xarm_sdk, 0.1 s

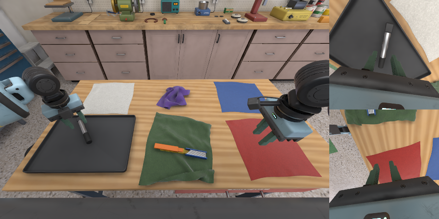R 367 -307 1003, 0 -1 -100, 100 -1 0, 29. L 473 361 930, -1 0 -100, 59 -81 -1, 39. Base. Head 0 49. Camera 165 0 1364, 66 0 -75, 0 -100 0
right.set_servo_cartesian([366.7, -307.0, 1002.8, -180.0, 0.5, 89.2])
right.set_gripper_position(222)
left.set_servo_cartesian([472.9, 361.3, 930.2, -179.5, 0.4, 35.9])
left.set_gripper_position(304)
base.move(0.0, 0.0, 0.0)
head.move(-0.1, 48.7)

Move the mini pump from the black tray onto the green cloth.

left.set_servo_cartesian([474.4, 361.8, 925.2, -179.5, 0.4, 36.6])
base.move(0.1, 0.1, 0.0)
